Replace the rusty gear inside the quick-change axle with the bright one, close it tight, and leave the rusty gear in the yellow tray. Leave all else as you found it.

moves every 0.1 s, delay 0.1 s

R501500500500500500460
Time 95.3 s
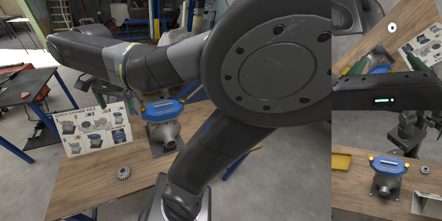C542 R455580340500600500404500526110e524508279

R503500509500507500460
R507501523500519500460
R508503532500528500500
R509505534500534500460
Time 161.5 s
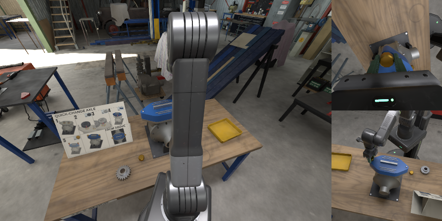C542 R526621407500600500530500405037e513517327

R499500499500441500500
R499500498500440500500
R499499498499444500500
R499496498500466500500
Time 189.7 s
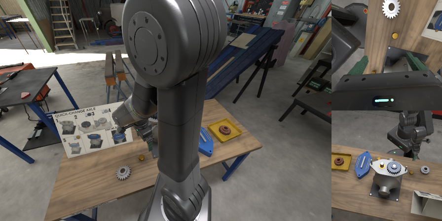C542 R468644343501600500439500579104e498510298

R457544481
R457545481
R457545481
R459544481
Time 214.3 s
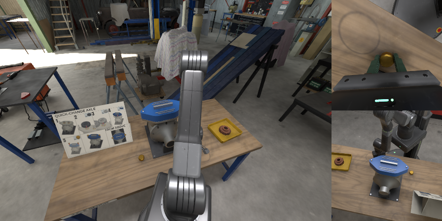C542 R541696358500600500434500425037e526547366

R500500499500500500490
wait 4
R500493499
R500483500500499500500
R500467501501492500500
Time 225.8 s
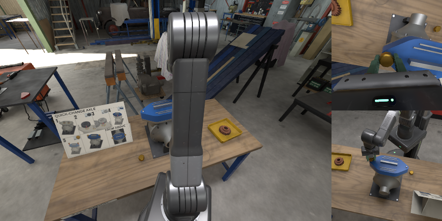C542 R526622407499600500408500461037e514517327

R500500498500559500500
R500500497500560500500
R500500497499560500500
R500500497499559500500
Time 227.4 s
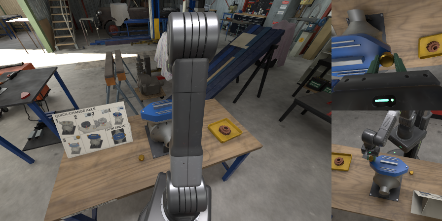C542 R526622406500600500596500528037e514517327

hold
hold
R500499499500500501510
R500499499500500501509
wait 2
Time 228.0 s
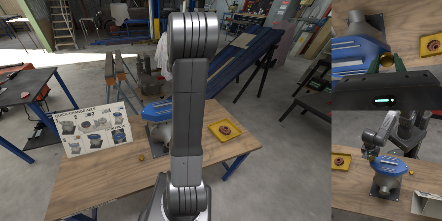C542 R526622407500600500596500527037e514517327

hold
hold
R500500498500491500500
R500500499500468500500
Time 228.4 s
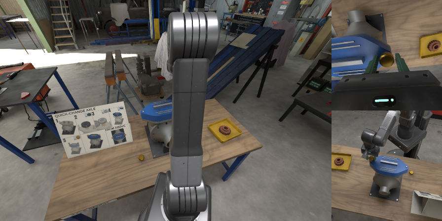C542 R526622406500600500595500532046e514517327

R499499499500448500500
R500499499500441500500
R500499498500441500500
R500499499500441500500
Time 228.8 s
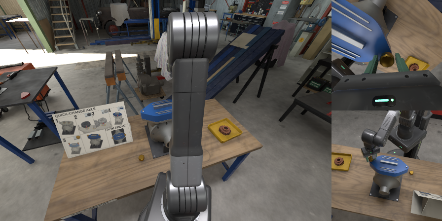C542 R526622406500600500540500591046e514517327

R500499499500441500500
R500500499500441500500
R500500499500440500500
R500499499500440500500
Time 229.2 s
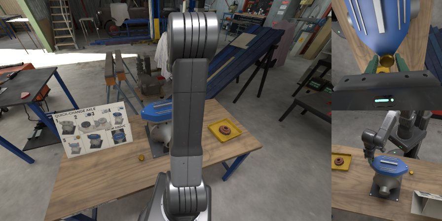C542 R526622407500600500454500589046e514517327

R500499499500441500500
R501499499500441500500
R501499499500441500500
R500499499500441500500
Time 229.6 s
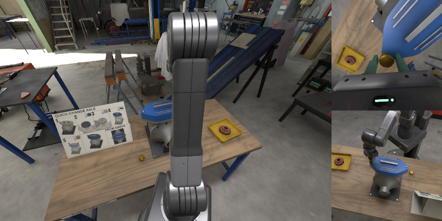C542 R526622407500600500402500519046e514517327

R500500498500440500500
R500500498500440500500
R500499499500441500500
R500499499500441500500
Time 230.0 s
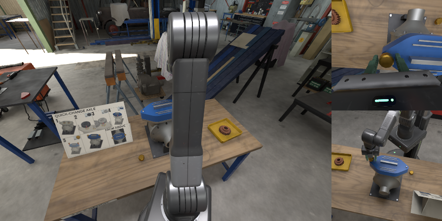C542 R526622406500600500424500435046e514517327

R500499499500441500500
R500499499500441500500
R500499499500441500500
R500500499500440500500
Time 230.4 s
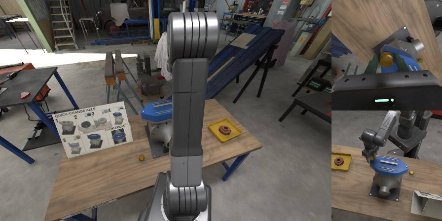C542 R526622406500600500502500400046e514517327

R500500499500450500460
R500499499500473500460
R500499499500492500460
hold
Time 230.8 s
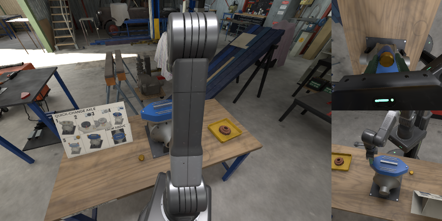C542 R526622407500600500548500412045e514517327

R501499499501500500460
R501499499501500500490
R500499499500510500490
R500499499500533500490
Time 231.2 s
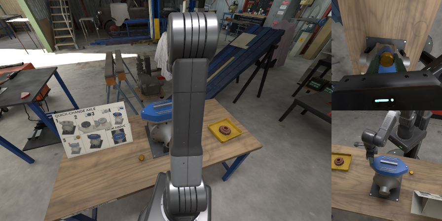C542 R526622407500600500542500409037e514517327

R500499499501551500500
R501499498500558500500
R501499498500559500500
R501499498500559500500
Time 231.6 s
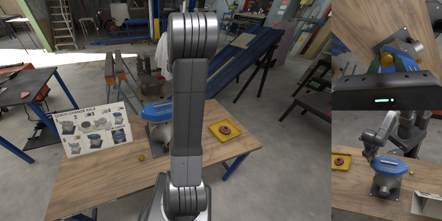C542 R526622407500600500463500407037e514517327

R501499498500559500500
R500499498500560500500
R500499498500560500500
R500499498500559500500
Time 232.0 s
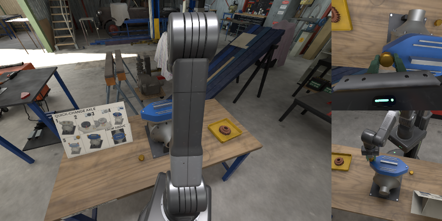C542 R526622407500600500404500472037e514517327

R500499497500559500500
R500499497500560500500
R500499497500560500500
R500499497499559500500
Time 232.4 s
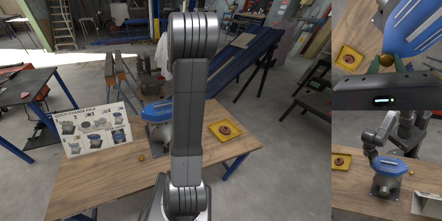C542 R526622407500600500418499557037e514517327

R500499498499559500500
R500499498500559500500
R499499498499559500500
R499499498499560500500
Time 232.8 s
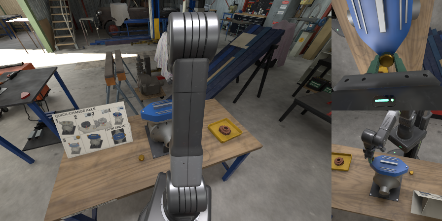C542 R526622407500600500493500600037e514517327

R499499498500560500500
R499499498500559500500
R499499498499559500500
R499499498500560500500
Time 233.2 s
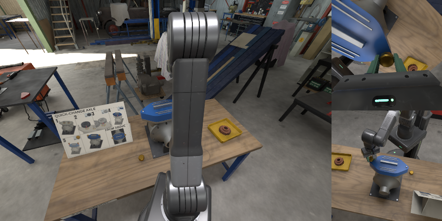C542 R526622406500600500574500568037e513517327

R499499499500550500500
R500499499500527501500
hold
R500499499500501500500
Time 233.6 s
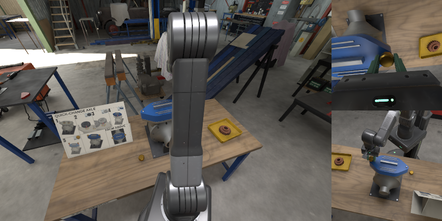C542 R526622406500600500596500527037e514517327

hold
hold
R500499499500500500510
R500499499500500501509
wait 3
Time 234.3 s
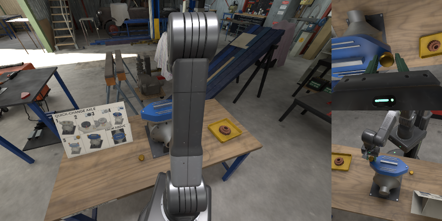C542 R526622407500600500596500527046e514517327

R500499499500500500500
R500499499500491500500
R500500498500468500500
R500500498500449500500
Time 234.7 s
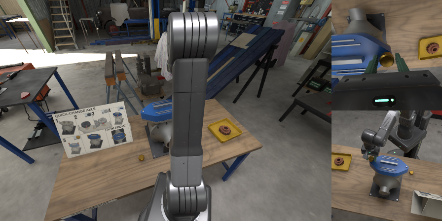C542 R526622406500600500588500547046e514517327

R500499499500441500500
R500499499500440500500
R500499499500441500500
R500499499500441500500
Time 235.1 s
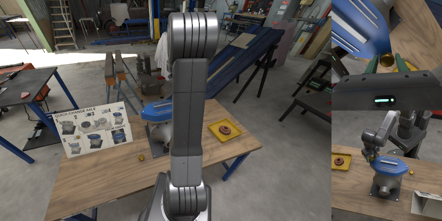C542 R526622406500600500519500598046e514517327

R500499499500441500500
R500500499500441500500
R500500499500440500500
R500499499500440500500
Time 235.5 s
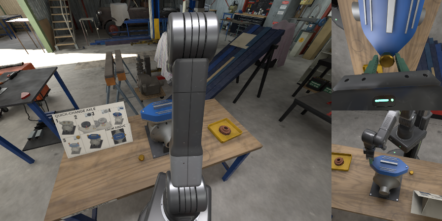C542 R526622407500600500435500576046e514517327

R500499499500441500500
R500499499500441500500
R500499499500441500500
R500499499500441500500
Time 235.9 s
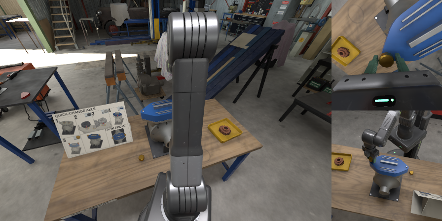C542 R526622407500600500400500497046e514517327

R501499498500440500500
R501500498500440500500
R500500499500441500500
R500499499500441500500
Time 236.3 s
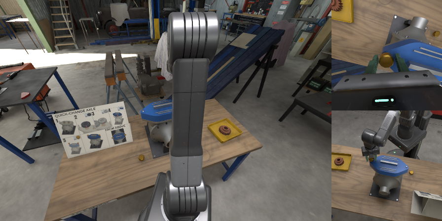C542 R526622406500600500440500420046e514517327

R500499499500441500500
R500499499500441500500
R500499499500440500500
R500499499500450500460
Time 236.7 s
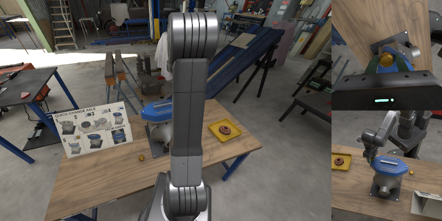C542 R526622406500600500525500403046e514517327

R500499499500473500460
R500500499500492500460
hold
R500499498501500500460
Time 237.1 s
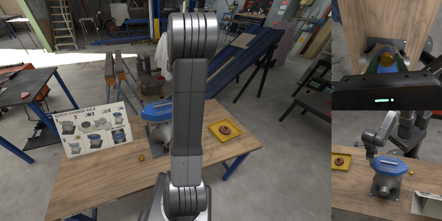C542 R526622407500600500548500412037e514517328

R500499498501500500490
R500499498500510500490
R500499498500533500490
R500499498500551500500
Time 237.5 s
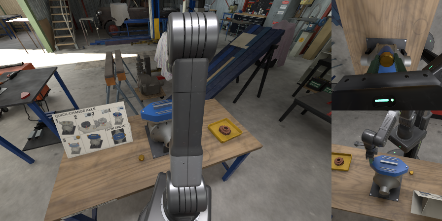C542 R526622406500600500527500404037e514517327

R500499498500558500500
R500499498500560500500
R500499498500560500500
R500499498500560500500
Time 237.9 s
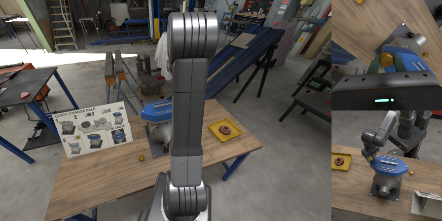C542 R526622406500600500443500418037e514517327

R500499498500560500500
R500499498500560500500
R500499498500560500500
R500499498500560500500
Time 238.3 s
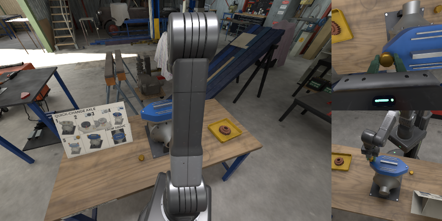C542 R526622407500600500400500493037e514517327

R500499498500560500500
R500499498500560500500
R500499498500560500500
R500499498500560500500
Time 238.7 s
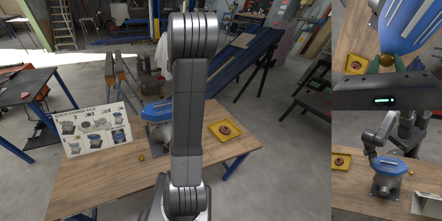C542 R526623407500600500432500574037e514517327

R500499498499560500500
R499499498499559500500
R499499498500559500500
R499499498500560500500
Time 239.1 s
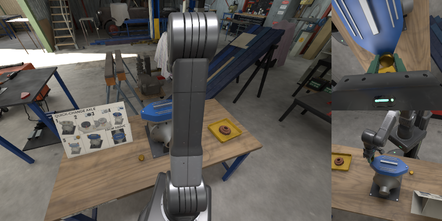C542 R526623407500600500515500599037e513517327

R499499498500560500500
R499499498500559500500
R500499498500559500500
R500499498500550500500
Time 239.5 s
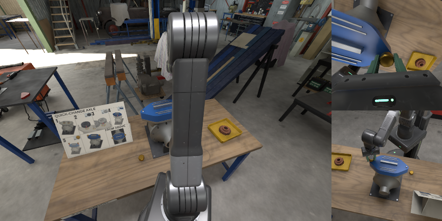C542 R526623406500600500587500550037e513517327

R500499499500527500500
R500499499500508500500
hold
hold
